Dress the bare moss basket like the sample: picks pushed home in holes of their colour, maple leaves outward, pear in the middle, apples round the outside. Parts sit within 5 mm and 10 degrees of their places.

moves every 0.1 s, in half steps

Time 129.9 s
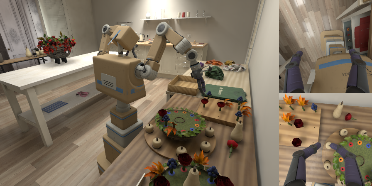C525 R595605471535592480451500413024t500480646i500520647e539519527 L475586615500600500572500431126t500575646i500426647e425520638

B452485527
B444482532
B440481534
B437481535
B438481536
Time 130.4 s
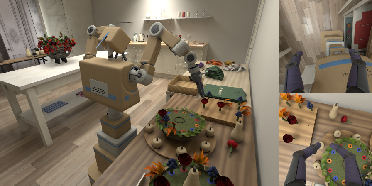C525 R590605459537592485462500407024t500480646i500520647e528519509 L453586588500600500580500440126t500575646i500426647e402520607

B440481534
B446483530
B453486527
B464489521
B474492515
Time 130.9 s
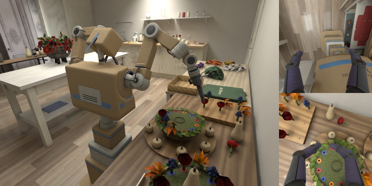C525 R586605449538592489472500404024t500480646i500520647e520519492 L438586563500600500585500448126t500575646i500426647e384520575

B486495508
hold
hold
hold
hold
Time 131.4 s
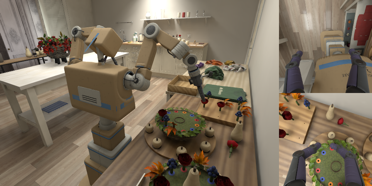C525 R587605449538592489473500404024t500480646i500520647e519519490 L437586562500600500586500449126t500575646i500426647e382520571

hold
hold
hold
hold
R502506489500492502500t500499500i500501500
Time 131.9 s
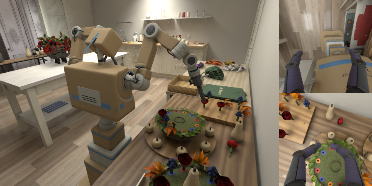C525 R587605448538592489473500404024t500480646i500520647e519519489 L437586562500600500586500449126t500575646i500426647e382520571

R510516476501482506500
R525534457502466514500e578514444
R538550439503454518500e602528418
R545560430502444522500
R546564425498440523500
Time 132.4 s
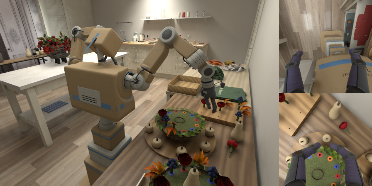C525 R596618435524597503513500401026t500479646i500521647e539524471 L437586562500600500586500449126t500575646i500426647e382520571

R546564425495438521500
R547566427493438521500
R549566427489438520500
R549564429487440518500
R547564431485440517500
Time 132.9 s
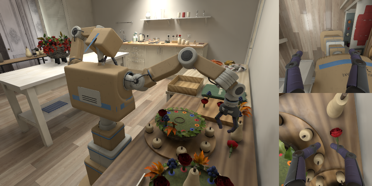C525 R608637415501600502564501424026t500479646i500521647e559547446 L437586562500600500586500449126t500575646i500426647e382520571

R542558436484446513500 L496498499
R532544450487456508500
R523528466490470504500
R512510484494486499500
hold
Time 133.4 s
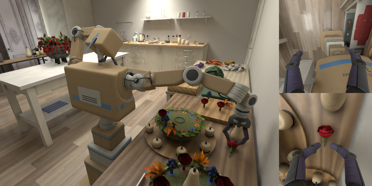C525 R615646406495600493584500446026t500479646i500521647e563567434 L437586562500600500586500449126t500575646i500426647e382520571

hold
hold
R496498499500500500500
hold
R496506499
R491520497500502500500
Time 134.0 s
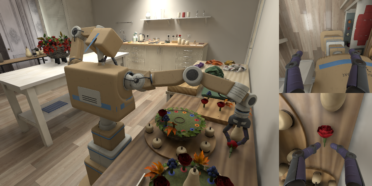C525 R615647406495600493584500446026t500479646i500521647e563567435 L437586562500600500586500449126t500575646i500426647e382520571

R491538495
R493546497
R495542497t500505500i500494500
R496528499
R496514499t500505500i500494499
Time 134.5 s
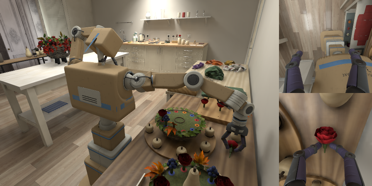C525 R614658405495600493583500445019t500482646i500518647e564574434 L437586562500600500586500449126t500575646i500426647e382520571

Rt500505500i500494499
Rt500505500i500494500
R496496501t500505500
Rt500501500i500499500
Rt500503498i500495497
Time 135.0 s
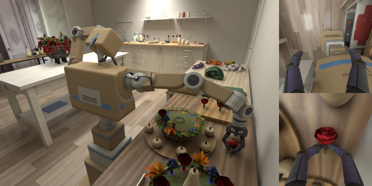C525 R614659405495600493583500445009t500487646i500513647e564574434 L437586562500600500586500449126t500575646i500426647e382520571

Rt500506497i500490495
Rt500508496i500487494
R496496501
R494496503t500508497
hold
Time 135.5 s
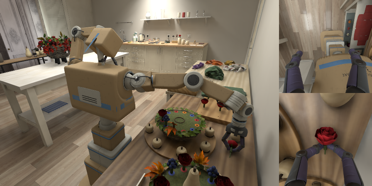C525 R614659405495600493583500445007t500488645i500511646e564574435 L437586562500600500586500449126t500575646i500426647e382520571

hold
hold
R496492499
R496484499
R496470501
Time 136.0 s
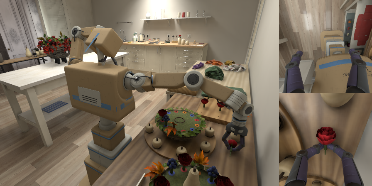C525 R614657405495600493583500445006t500489645i500511646e564573435 L437586562500600500586500449126t500575646i500426647e382520571

R496454501
R498432500e492458501
R496418501e488452498
R494410501
R496404499
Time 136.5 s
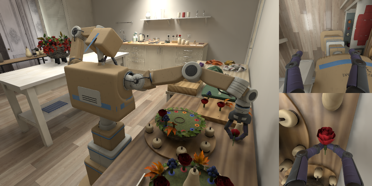C525 R614638405495600493583500445005t500489645i500510645e562562435 L437586562500600500586500449126t500575646i500426647e382520571

R496406499
R496406499
R496418499
R498428498e485460509
R498438500e484448527
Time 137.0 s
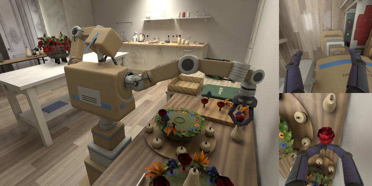C525 R614616405495600493583500445004t500489645i500510645e557551433 L437586561500600500586500449126t500575646i500426647e382520571

R494452503e488460528
R494470503e497482519
R496486501
hold
hold
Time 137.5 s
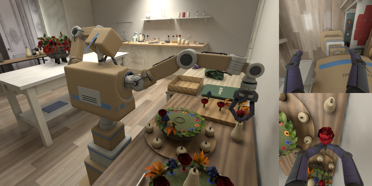C525 R614611405495600493583500445004t500489645i500510645e555545437 L437586562500600500586500449126t500575646i500426647e382520571

hold
R494496513502506498500
R494498525504510497500
R494498537503516495500e493486509
R491498544505518495500e491484510
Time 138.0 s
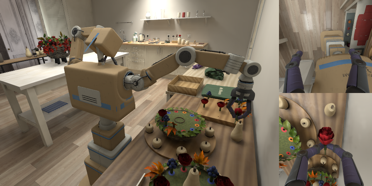C525 R613612411497600495578499438004t500489645i500510645e554542439 L437586562500600500586500449126t500575646i500426647e382520571

R488496549509520494500
R488498551509522492500
R484500574510534488500
R480500601513546484500
R474500612515554479500e458444562
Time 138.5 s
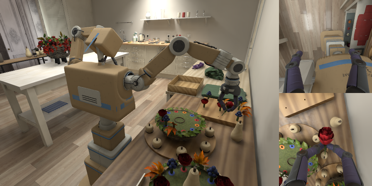C525 R610612432508600504556499417004t500490645i500510645e547531447 L437586562500600500586500449126t500575646i500426647e382520571

R469500609514558477500e456450578
R466502601512560476500e454456587
R466502587510558476500e446462580
R462504575508560474500e440468579
R458504566504560475500e438478579
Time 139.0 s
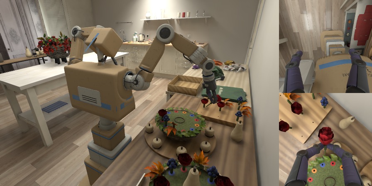C525 R603614456532595501503500400004t500490645i500510645e533520469 L437586562500600500586500449126t500575646i500426647e382520571

R456504554500558476500e439488587
R457502544496558474500e443500595
R457504532494558475500
R455504522492558477500
R453504510488560478500
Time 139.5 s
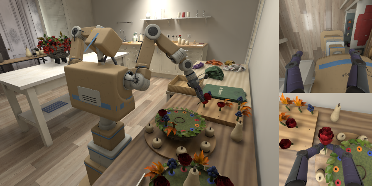C525 R592615465547584474452500412004t500490645i500510645e517520494 L437586562500600500586500449126t500575646i500426647e382520571

R451504500486562478500
R449506488485560480500e459554582
R449506476483560483500e475546557
R447506462479560485500e496536537
R447504452478560488500e515532528
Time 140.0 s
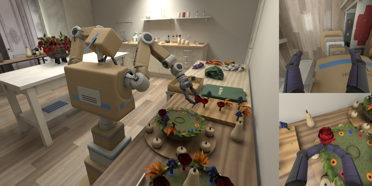C525 R578617458535569437413499451004t500490645i500510645e508532513 L437586562500600500586500449126t500575646i500426647e382520570

R447506440476560490500e531538527
R445506428474560492500e547544525
R445506416475558494500e563544514
R441506404475558496500e578546503
R443506400476556500500e588548493
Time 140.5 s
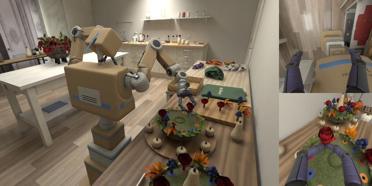C525 R563619436498551414400500503003t500490645i500509645e521543517 L437586562500600500586500449126t500575646i500426647e382520570

R447506399478550502500t500507497i500491497e592548483
R457508414482540503500e585542474
R467510435487528504500
R479510461492516501500
R489508484496508501500
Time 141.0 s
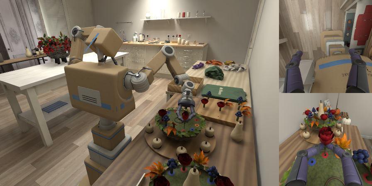C525 R553621419472539412405500531003t500490645i500509645e541553512 L437586562500600500586500449126t500575646i500426647e382520571

R493502495
hold
R498498500
hold
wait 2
R495504497t500509496i500488495
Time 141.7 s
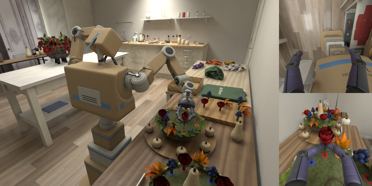C525 R553622419471539412405500531003t500490645i500509645e542554511 L437586562500600500586500449126t500575646i500426647e382520571

R495510497t500511495i500485493
R497514496
R498514498t500511495i500485493
R498508498
hold
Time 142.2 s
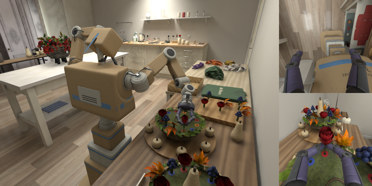C525 R553625418471539412405499531002t500490645i500509645e544557511 L437586562500600500586500449126t500575646i500426647e382520571

hold
R496496501
R496498501
R498508500
R498518498
R498522498
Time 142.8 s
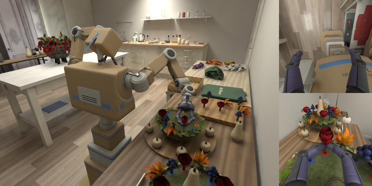C525 R553628418471539412405499531002t500490645i500509645e545558511 L437586562500600500586500449126t500575646i500426647e382520571

R496520499
R496510499
R498502500502500498500
hold
R498496498
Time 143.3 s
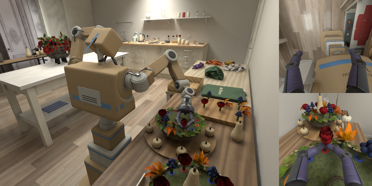C525 R553631418471539413405500531002t500491645i500509645e546560511 L437586562500600500586500449126t500575646i500426647e382520571

Rt500508497i500488495
Rt500503499i500496499
Rt500499500i500501500
Rt500497500i500503500
Rt500495500i500505500
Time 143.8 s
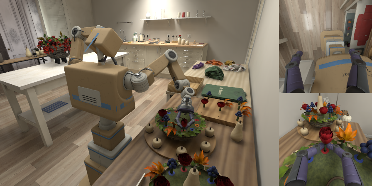C525 R553631418471539413405500531006t500488645i500510646e546560511 L437586562500600500586500449126t500575646i500426647e382520571

Rt500493500i500507500
hold
Ri500504501
Rt500499501
hold
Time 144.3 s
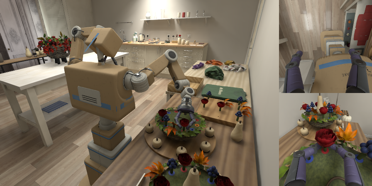C525 R553631418471539413405500531020t500482646i500517646e546560511 L437586562500600500586500449126t500575646i500426647e382520571

hold
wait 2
R498500500
R498502502
R498500502
hold
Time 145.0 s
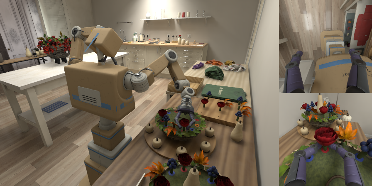C525 R553631419471539413405500531020t500482646i500518647e546561511 L437586562500600500586500449126t500575646i500426647e382520571

hold
R498498502t500506500i500495500
R499498504
Rt500506500i500495500
Rt500506500i500495500
Rt500501500i500495500
